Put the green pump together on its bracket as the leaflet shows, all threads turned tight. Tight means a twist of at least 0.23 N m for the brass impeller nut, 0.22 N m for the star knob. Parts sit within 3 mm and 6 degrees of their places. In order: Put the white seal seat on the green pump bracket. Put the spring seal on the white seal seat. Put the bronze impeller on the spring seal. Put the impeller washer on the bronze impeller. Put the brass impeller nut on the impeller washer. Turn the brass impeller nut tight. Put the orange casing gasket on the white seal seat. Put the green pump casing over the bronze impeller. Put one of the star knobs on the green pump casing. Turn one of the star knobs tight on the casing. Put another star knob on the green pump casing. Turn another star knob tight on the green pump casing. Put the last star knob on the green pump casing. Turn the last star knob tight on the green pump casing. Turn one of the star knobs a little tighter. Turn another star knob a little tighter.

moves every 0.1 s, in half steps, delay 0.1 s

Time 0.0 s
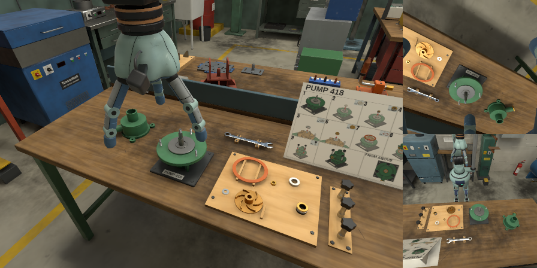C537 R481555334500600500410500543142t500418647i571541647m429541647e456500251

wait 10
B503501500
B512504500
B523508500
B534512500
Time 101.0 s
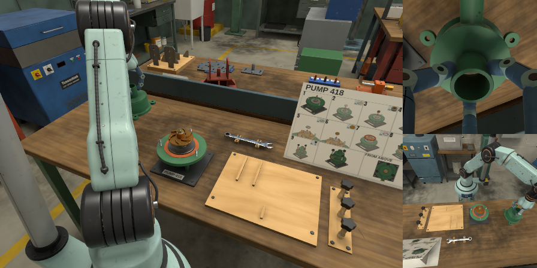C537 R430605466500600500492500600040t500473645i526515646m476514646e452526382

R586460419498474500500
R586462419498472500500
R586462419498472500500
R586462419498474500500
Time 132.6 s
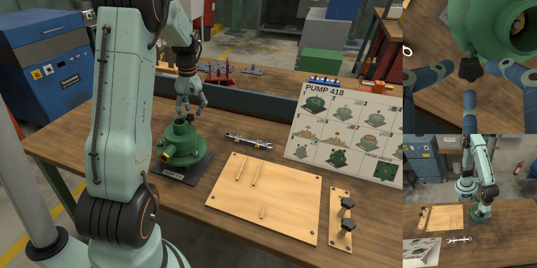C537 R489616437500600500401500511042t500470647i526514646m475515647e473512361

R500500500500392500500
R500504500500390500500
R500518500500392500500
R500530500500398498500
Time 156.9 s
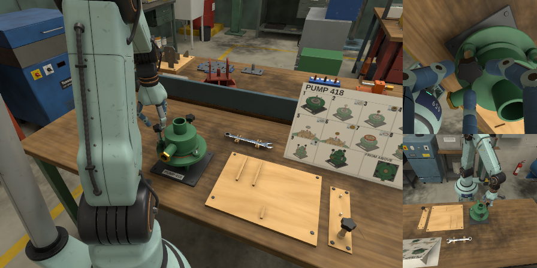C537 R460615421502600500598498518043t500471646i525515647m474515647e465505348

R500500500500388502500
R500500500498392502500
R502500500498388500500
R502500500500388500500
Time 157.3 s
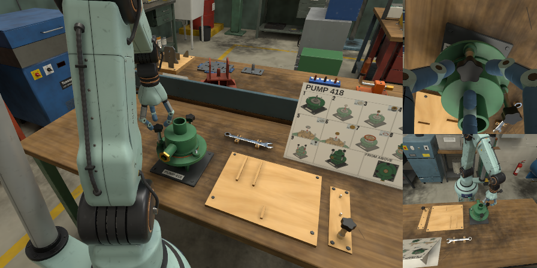C537 R460615421500600500551500586043t500471646i525515647m474515647e465505348

R500500500500392502500
R500500500500392500500
R500500500500390500500
R500500500500390500500
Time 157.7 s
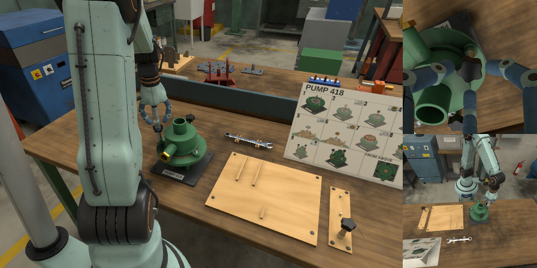C537 R461616421500600500480500598043t500471646i525515647m474515647e466505348

R500500500500390500500
R500500500500388500500
R500500500500390500500
R500500500500392498500
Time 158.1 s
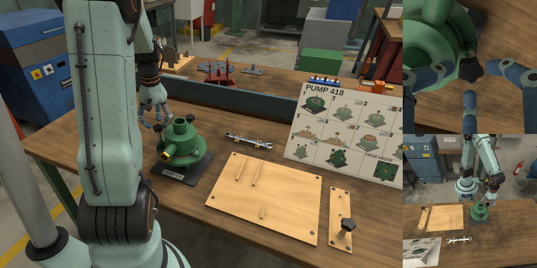C537 R461615421500600500409500541043t500471646i525515647m474515647e466505348

R500500500500392498500
R500500500500390500500
R500500500500390500500
R500500500500390500500
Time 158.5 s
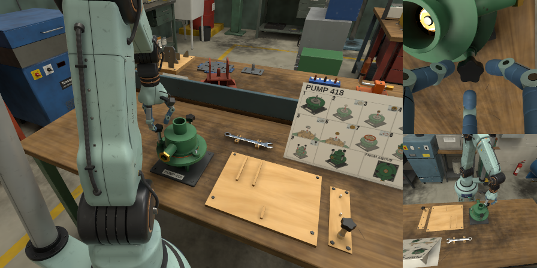C537 R461616421500600500409500460043t500471646i525515647m474515647e466505348

R500502500500390500500
R500518500500390500500
R500530500500398500500
R500522500500436500500
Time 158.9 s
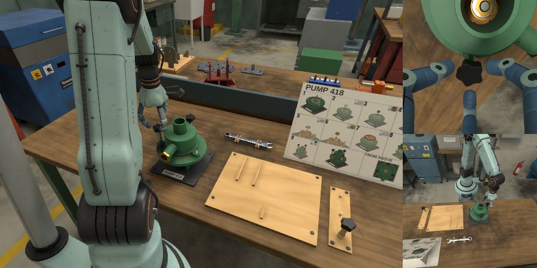C537 R460618421500600500468500405043t500471646i525515647m474515647e466505349

R500508500500478500500
hold
hold
R500500500500502500500t500505500i495496500m506497500
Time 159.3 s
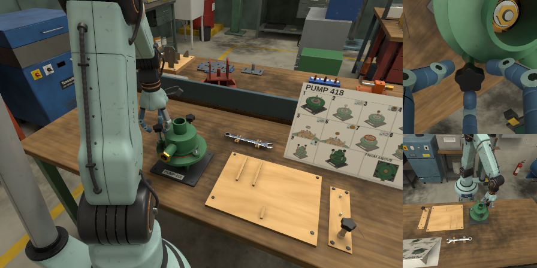C537 R461620421500600500487500401043t500471646i525515647m474515647e465506350

R500500500500504500500t500512500i489493500m511493500
R500498500502506500500t500512500i489493499m511493499
R498498500502510500500t500501499i497498498m503498498
R498500500500532500500t500505496i490495494m510494494
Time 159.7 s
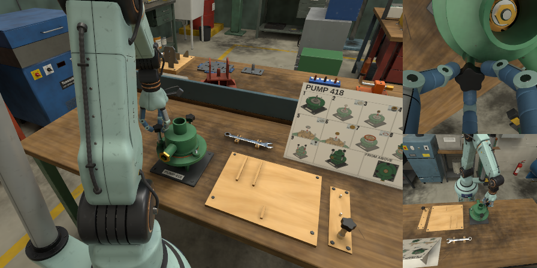C537 R461620421500600500483500401030t500478648i521511648m480512648e466506350

R500502500500558500500t500511493i482492490m516490490
R500500500500584500500t500514493i479491489m518489489
R500498500500602500500t500513494m517489490
R500498502500610500500t500511496i482493492m515490492
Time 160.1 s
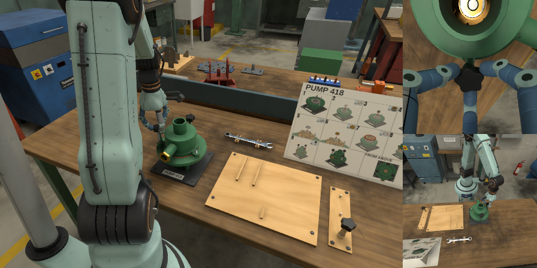C537 R460620420500600500438500422028t500478645i521510646m481511646e465506350

R500498502500612502500t500512495i480492491m517489491
R500498500500610502500
R500498502500610500500i480492490
R500498502500614500500
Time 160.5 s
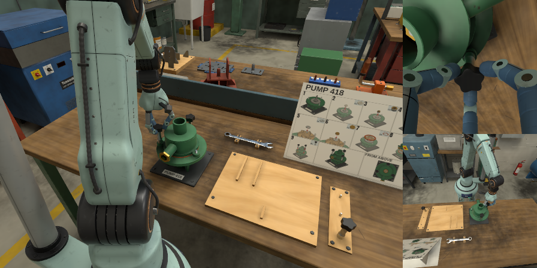C537 R460620420500600500400500494028t500478646i520510646m481512646e466506350

R500498502500614500500
R502498502500610500500
R502498502500612500500
R502498500500610500500
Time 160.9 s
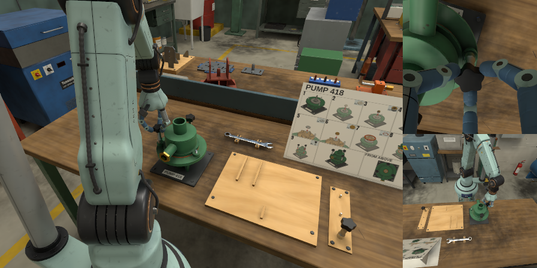C537 R460620420500600500430500571028t500478646i521510646m481512646e465506350

R502498500500612500500i479493490m516488490
R502498500502612500500
R502498500502612500500
R502498500500612502500
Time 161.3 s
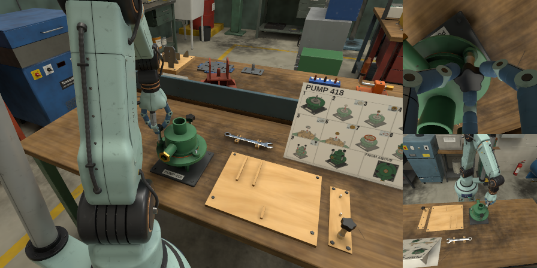C537 R460620421500600500507500600028t500478646i520510646m481511646e465506350

R502498500500612502500
R502498500500610500500
R502498498500610500500
R502498498500614500500
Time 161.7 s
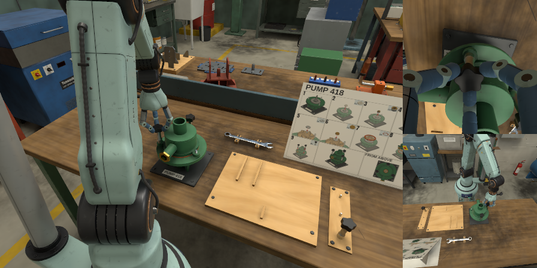C537 R460620421500600500572500569028t500478646i520510646m481511646e465506350

R502498498500610500500
R500498498500612500500
R500498498500612500500
R500498498500612500500
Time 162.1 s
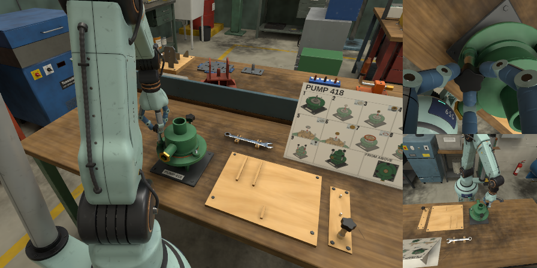C537 R460620421500600500598500480028t500478646i520510646m480511646e465506350

R500498498500610500500
R500498498500612500500
R500498498500604500500
R498498500500566500500
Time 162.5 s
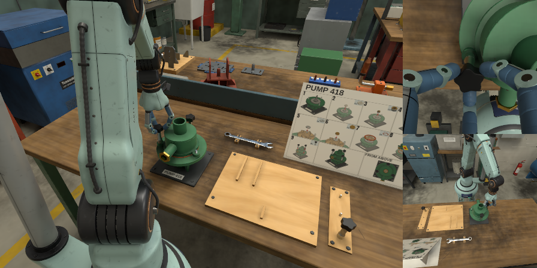C537 R461620421500600500551500414028t500478646i520510646m480511646e466506350

R498498500500522500500t500510495i483496492m514490492
Rt500509496i484497493m512491494
Rt500510496i483495492m515490493
R498496500t500508497i486496494m512492494
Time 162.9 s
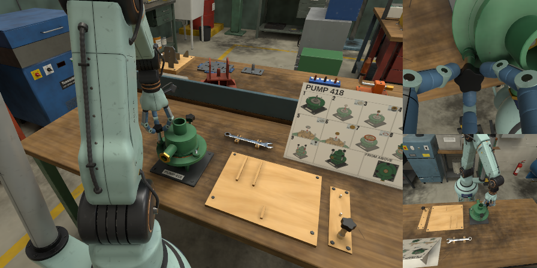C537 R461620421500600500533500406029t500478645i520511646m480511646e465506350

R498486498t500503499i495498498m504497498
R498476498500498500500t500499500i501500500m499500500
R498472498500494500500t500497500i503501500m497502500
R498480498500486500500t500495500i504502500m496502500
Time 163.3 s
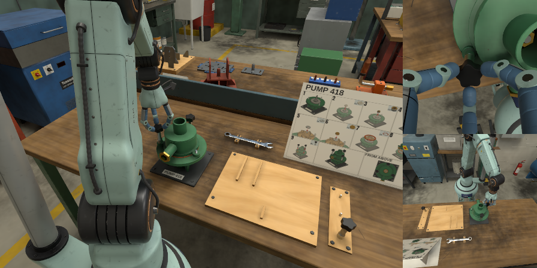C537 R461618421500600500534500406031t500477646i521512647m479511646e465506349

R500492500500466500500i505503500m496503500
R500498502500440500500t500497500m497502500
R500500500500416500500t500498500
R500500500500398500500m499501500
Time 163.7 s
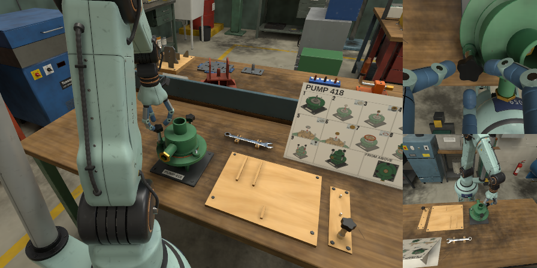C537 R460615420500600500564500423041t500472646i525514646m475514646e465505347

R500500500500392500500
R500500500500390500500
R500500500500390500500
R500500500500390500500
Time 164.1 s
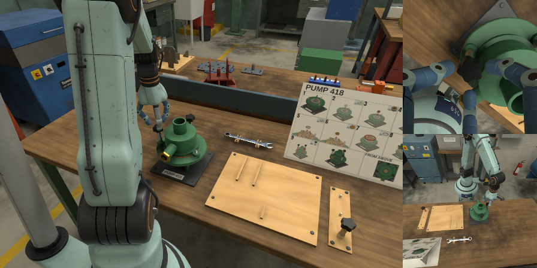C537 R460615420500600500600500496042t500471646i526514646m475515646e466505347

R500500500500392500500
R502500500500390500500
R502500500500388498500
R500500500500392498500
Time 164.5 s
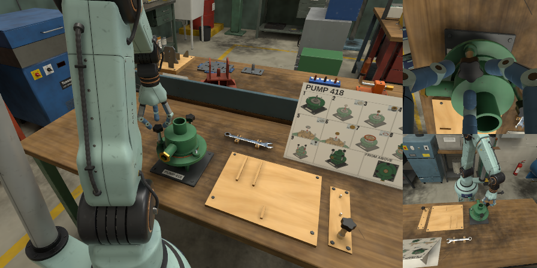C537 R460615420500600500570500571042t500471646i526514646m475515646e466505347

R498500500498392500500
R500500500498390500500
R500500500500390500500
R500500500500390500500
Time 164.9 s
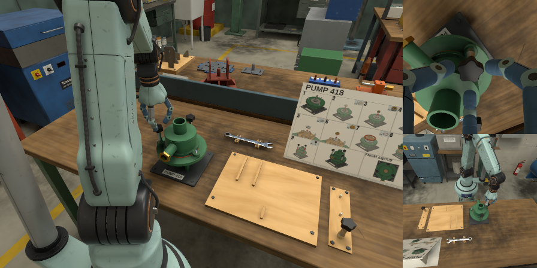C537 R460615420500600500505500600042t500471646i526514646m475515646e465505347

R500500500500392500500
R500500500500388500500
R500500500500390500500
R500500500500390500500
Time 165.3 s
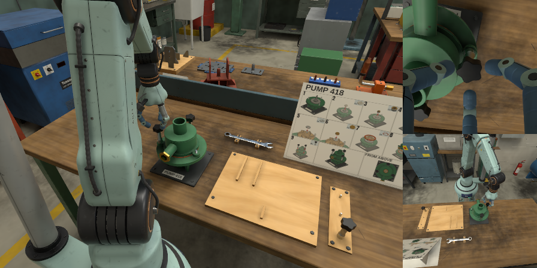C537 R460615420500600500429500570042t500471646i526514646m475515646e466505347

R500500500500388500500
R500500500500390498500
R500500500500390498500
R500500500500390500500
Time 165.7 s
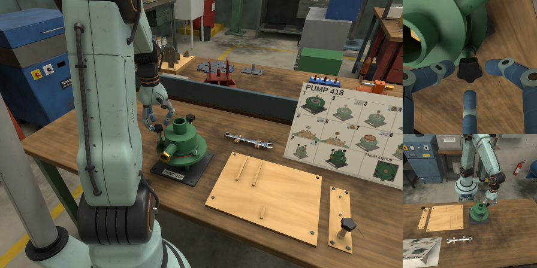C537 R460615420500600500401500483042t500471646i526514646m475515646e466505347

R500500500500392500500
R500502500500390500500
R500516500500390500500
R500530500500398500500
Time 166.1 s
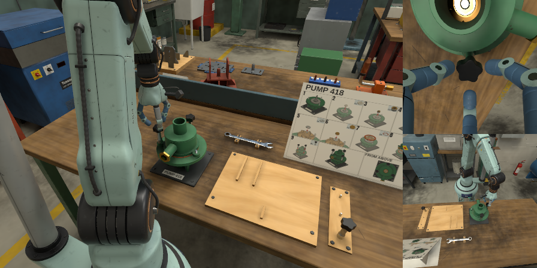C537 R460616420500600500447500415042t500471646i526514646m475515646e466505347

R500524500500438500500
R500510500500478500500
R500500500
hold
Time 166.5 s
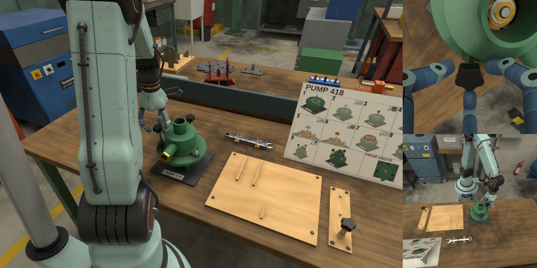C537 R460620420500600500483500401042t500471646i526514646m475515646e465506350

Rt500505500i495498500m505497500
R500500500500502500500t500511500i490495500m510494500
R502500500500504500500i490494500m510494500
R502500500500504500500t500503500i498499499m502499499
R502500500500510500500t500503497i494496496m508495495
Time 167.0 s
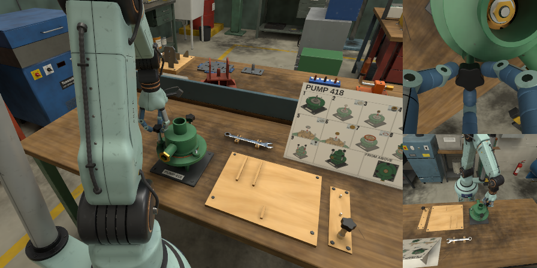C537 R460620421500600500481500402031t500477647i520512647m479512648e465506350

R502502500500532500500t500509495i487492492m515491491
R500500500500558500500t500513493i483490490m519488489
R502498500500584500500i484491491
R502498500500604500500m517489491
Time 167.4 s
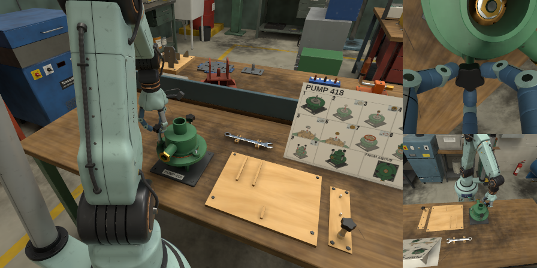C537 R460620420500600500459500409029t500477646i519511646m480512646e465506350

R502498500500608500500t500512495
R502498500500612500500
R502498500500610500500
R502498498500608500500
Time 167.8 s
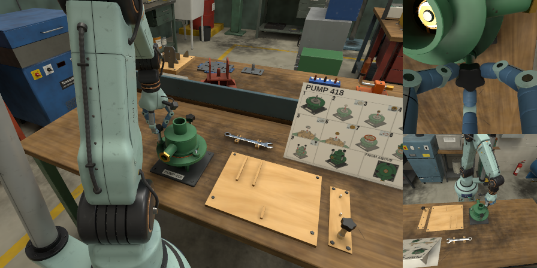C537 R460620421500600500405500468029t500478645i519511646m480512646e465506350

R500498498500610500500
R500498498500612500500
R500498498500612500500
R500498498500612500500
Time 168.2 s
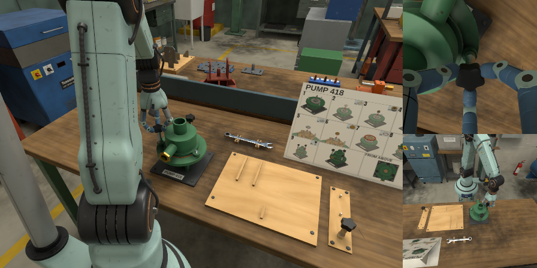C537 R460620421500600500408500538029t500478645i519511646m480512646e465506350

R500498498500610502500
R500498500500610502500
R500498500500612500500
R500498498500610500500
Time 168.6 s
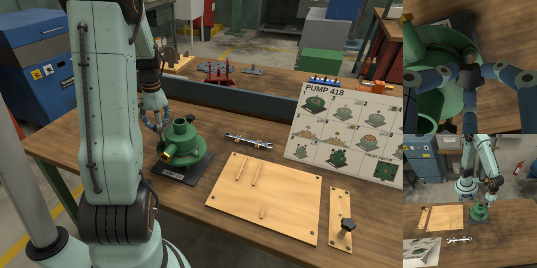C537 R460620421500600500478500598029t500478645i519511646m480512646e466506350

R500498498500612500500
R500498500500612500500
R498498500502608500500
R500498500502610500500
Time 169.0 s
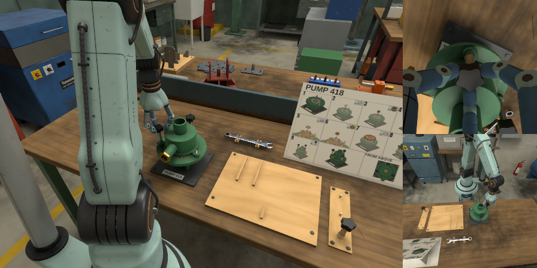C537 R461620421500600500558500581029t500478645i519511646m480512646e465506350

R500498500500610502500t500511495i486493493m515489492
R500498500500612502500t500512495i484492492m517489491
R500498502500612500500
R500498502500610500500
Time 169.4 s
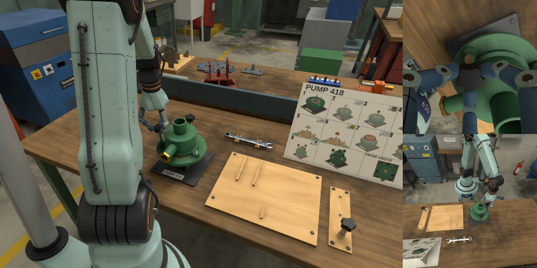C537 R460620420500600500599500511029t500478646i519511646m480511646e466506350

R500498502500612500500
R500498502500610500500
R500498502500610500500
R500498500500604500500
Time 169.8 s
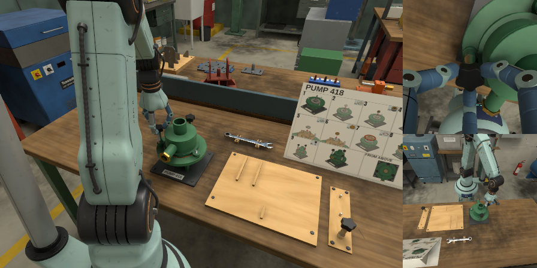C537 R460620420500600500575500434029t500478646i519511646m480511646e466506350

R502498500500562500500
hold
R502498502500504498500t500511495i486493494m515489492
Rt500512494i485492492m517488490
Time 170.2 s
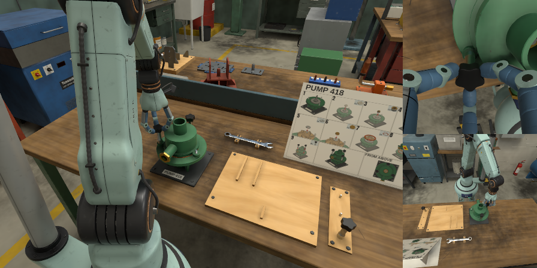C537 R460620420499600500534500406029t500478646i519511646m480511646e466506350

hold
hold
hold
R500500500500500500500
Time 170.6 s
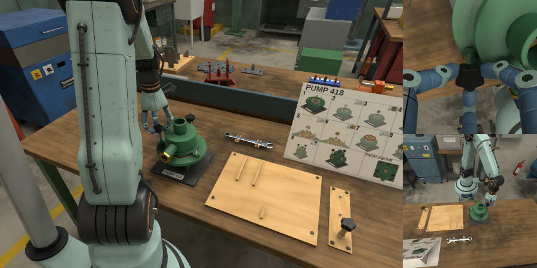C537 R460620420500600500533500406029t500478645i519511645m480511646e465506350

hold
hold
hold
hold
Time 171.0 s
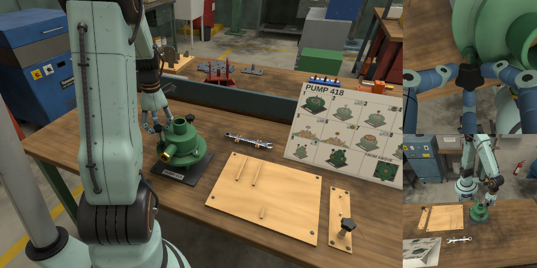C537 R460621420500600500533500406029t500478645i519511645m480511646e465506350

Rt500507497i491495496m510494495
R502498502t500501500i499500500m501499500
R502496502500498500500t500498500i502501500m498501500
Rt500496500i503502500m497501500
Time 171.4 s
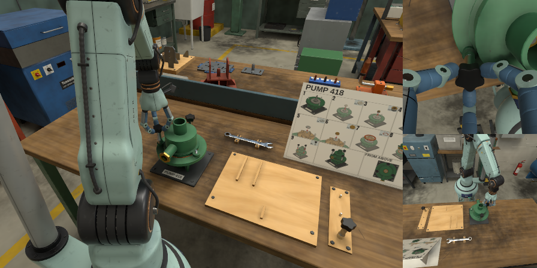C537 R460620420500600500533500406030t500477645i519511646m479511646e465506350

Rt500492500i507504500m494503500
Rt500493501i508504501m494504500
Rt500495501i509504501
Ri509504501m498502500
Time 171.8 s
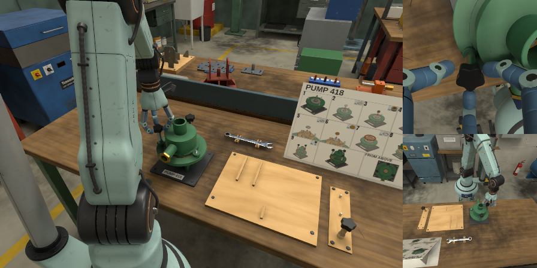C537 R460620421500600500534500406042t500470646i522514646m473514646e465506350

Ri509504501
Rt500499500i509504501
R504486499i509504501
R504458499i510504501
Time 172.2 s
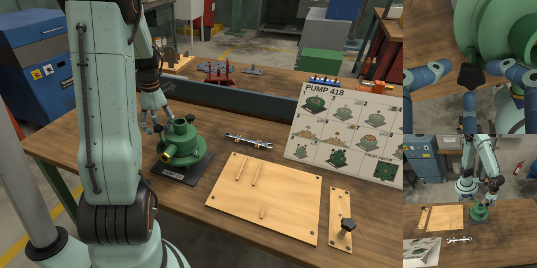C537 R460620421501600500534500406047t500468646i526516646m471516646e465506350

R511434494500494502500
R527420482500480502500
R552432468500466500500i497499500
R581472452500456500500i495498500
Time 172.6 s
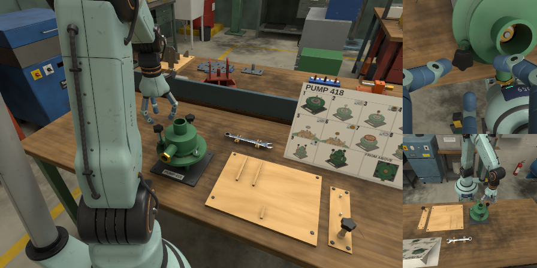C537 R465605418500600500544500410054t500467646i534519647m471516646e466503342

R598508443500452500500i495498500
R605522438500446498500
R605528438498442498500
R607530436498438498500
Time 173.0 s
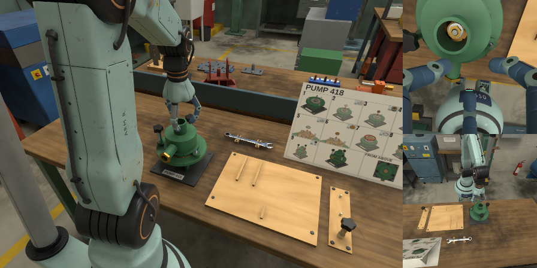C537 R486606405499600501574501433050t500467646i529517647m471516646e467501331

R607528436498436498500
R607528436498434498500
R607528436501432496500
R609528437501430496500
